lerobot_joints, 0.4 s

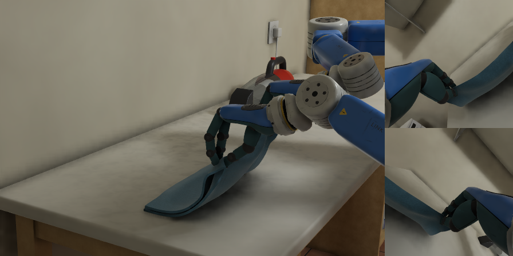R joints 84 27 -79 115 25 -116 110, 541 28 122, 45 -13 -88, 84 -25 47, 0, tips 16 30 123, 21 45 124, 4 43 124. L joints 21 64 -15 120 42 -49 33, 609 252 120, 45 -13 -88, -84 26 -47, 0, tips 16 -31 123, 21 -46 124, 4 -44 124. Torso joints 558. Base. Camera 484 1251 446, 16 -95 -26, -98 -18 2
{"right_j1.pos": 84.5, "right_j2.pos": 26.9, "right_j3.pos": -79.4, "right_j4.pos": 115.5, "right_j5.pos": 25.4, "right_j6.pos": -115.6, "right_j7.pos": 110.1, "right_grip.pos": 0, "right_thumb_x.pos": 16.0, "right_thumb_y.pos": 30.1, "right_thumb_z.pos": 123.5, "right_index_x.pos": 20.7, "right_index_y.pos": 45.0, "right_index_z.pos": 123.8, "right_middle_x.pos": 4.2, "right_middle_y.pos": 43.3, "right_middle_z.pos": 123.6, "left_j1.pos": 21.3, "left_j2.pos": 64.3, "left_j3.pos": -15.0, "left_j4.pos": 120.5, "left_j5.pos": 41.6, "left_j6.pos": -48.9, "left_j7.pos": 32.6, "left_grip.pos": 0, "left_thumb_x.pos": 15.8, "left_thumb_y.pos": -30.8, "left_thumb_z.pos": 123.3, "left_index_x.pos": 21.1, "left_index_y.pos": -46.1, "left_index_z.pos": 124.2, "left_middle_x.pos": 4.1, "left_middle_y.pos": -44.1, "left_middle_z.pos": 123.9, "t1.pos": 558.4, "forward.pos": 0.0, "left.pos": 0.0, "turn_left.pos": 0.0}

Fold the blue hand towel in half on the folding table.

{"right_j1.pos": 98.3, "right_j2.pos": 15.4, "right_j3.pos": -101.2, "right_j4.pos": 116.9, "right_j5.pos": 39.3, "right_j6.pos": -115.5, "right_j7.pos": 139.6, "right_grip.pos": 0, "right_thumb_x.pos": 19.7, "right_thumb_y.pos": 67.7, "right_thumb_z.pos": 105.3, "right_index_x.pos": 17.6, "right_index_y.pos": 21.9, "right_index_z.pos": 109.9, "right_middle_x.pos": 5.8, "right_middle_y.pos": 33.0, "right_middle_z.pos": 116.9, "left_j1.pos": -1.2, "left_j2.pos": 63.0, "left_j3.pos": -7.9, "left_j4.pos": 127.5, "left_j5.pos": 30.7, "left_j6.pos": -35.9, "left_j7.pos": 34.1, "left_grip.pos": 0, "left_thumb_x.pos": 20.2, "left_thumb_y.pos": -68.0, "left_thumb_z.pos": 105.2, "left_index_x.pos": 16.8, "left_index_y.pos": -21.7, "left_index_z.pos": 109.2, "left_middle_x.pos": 5.1, "left_middle_y.pos": -33.3, "left_middle_z.pos": 116.9, "t1.pos": 555.4, "forward.pos": 0.0, "left.pos": -0.1, "turn_left.pos": 0.0}
